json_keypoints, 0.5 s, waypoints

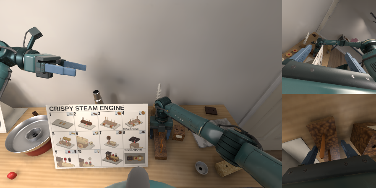R 488 -107 800, -19 1 -98, -6 -100 0, 76. L 491 199 1212, 3 -96 -27, -91 -14 39, 110. Base. Head -1 41. Camera 113 -2 1431, 75 -1 -66, -2 -100 0
{"right": {"points": [511.4, -109.0, 918.1, 491.3, -59.6, 800.4, 485.2, -155.4, 800.4]}, "left": {"points": [487.2, 314.7, 1244.2, 431.4, 190.4, 1237.1, 549.7, 208.1, 1186.2]}, "base": [0.0, 0.0, 0.000], "head": [-0.018, 0.718]}

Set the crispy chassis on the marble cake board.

{"right": {"points": [511.2, -108.8, 918.7, 490.8, -66.2, 800.9, 485.5, -148.5, 800.9]}, "base": [-0.2, 0.1, 0.000]}
